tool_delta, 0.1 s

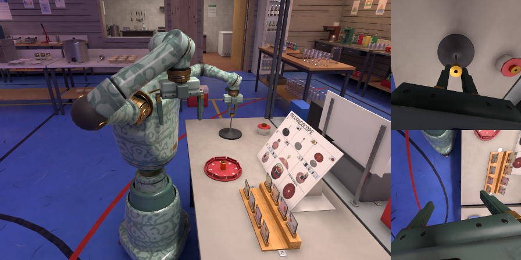R -43 295 687, 2 100 0, 96 -1 28, 110. L 229 568 1403, 0 100 -1, 100 0 8, 27. Base. Camera 715, 0 44 90, 100 0 0

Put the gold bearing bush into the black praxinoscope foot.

R500500500 L500500507500500500473 B500500500
